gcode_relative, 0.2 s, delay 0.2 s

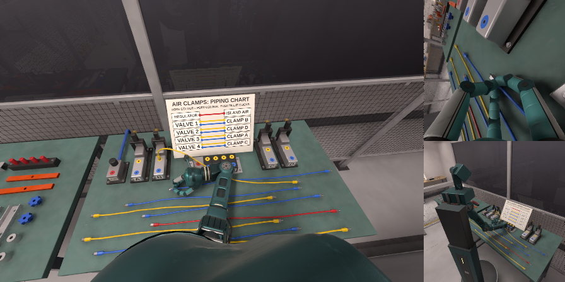R 449 -84 26, 33 72 -62, -27 -56 -79, 0, tips 0 0 147, 10 6 151, -10 6 151. Base. Head -34 51. Camera 94 -43 750, 52 -35 -78, -56 -83 0

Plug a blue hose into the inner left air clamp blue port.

G91 G1 X0.2 Y-0.4 Z9.9 A0.0 B0.0 C0.0 S36.2
